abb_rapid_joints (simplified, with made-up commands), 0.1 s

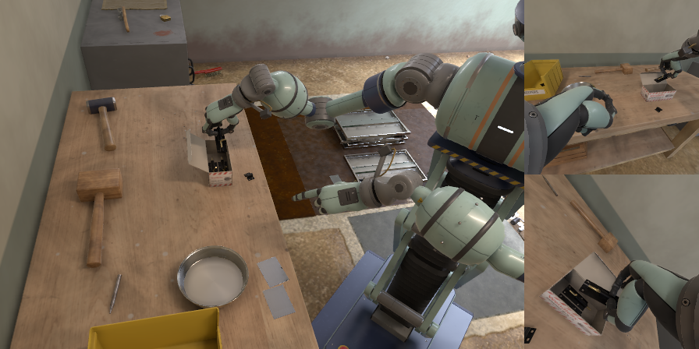R joints -6 45 41 117 22 -100 11, 360 -638 124, -15 -24 -96, 80 -60 2, 1, tips 18 35 106, 20 56 108, 6 45 63, -10 43 56. L joints 75 2 -84 101 52 -53 80, 395 -265 143, -33 -47 -82, -82 58 0, 0, tips 33 -78 94, 28 -110 122, 5 -40 64, -10 -38 59. Torso joints 440. Camera 1029 9 834, -60 -43 -68, -63 77 6
T_ROB_R: MoveAbsJ [-5.7,45.0,41.3,117.3,22.5,-100.4,10.6], v10, fine, tool0;
T_ROB_R: g_MoveTo 0.6;
T_ROB_R: Set_thumb [18.4,35.1,106.2];
T_ROB_R: Set_index [19.6,55.9,107.9];
T_ROB_R: Set_middle [6.2,45.4,62.9];
T_ROB_R: Set_ring [-10.0,43.0,56.1];
T_ROB_L: MoveAbsJ [75.0,2.2,-84.4,100.8,52.5,-53.1,79.9], v10, fine, tool0;
T_ROB_L: g_MoveTo 0.0;
T_ROB_L: Set_thumb [32.7,-78.1,94.2];
T_ROB_L: Set_index [28.4,-110.2,121.7];
T_ROB_L: Set_middle [5.3,-40.5,63.9];
T_ROB_L: Set_ring [-10.2,-37.8,58.9];
Set_torso [440.4];

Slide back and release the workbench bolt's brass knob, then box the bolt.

T_ROB_R: MoveAbsJ [-8.3,44.7,39.9,117.4,20.0,-97.6,9.4], v150, fine, tool0;
T_ROB_R: g_MoveTo 0.0;
T_ROB_R: Set_thumb [18.8,44.0,101.6];
T_ROB_R: Set_index [20.7,46.9,101.9];
T_ROB_L: Set_thumb [32.6,-78.2,94.6];
T_ROB_L: Set_index [28.3,-110.2,121.8];
T_ROB_L: Set_middle [5.2,-40.2,64.4];
T_ROB_L: Set_ring [-10.1,-37.0,59.4];
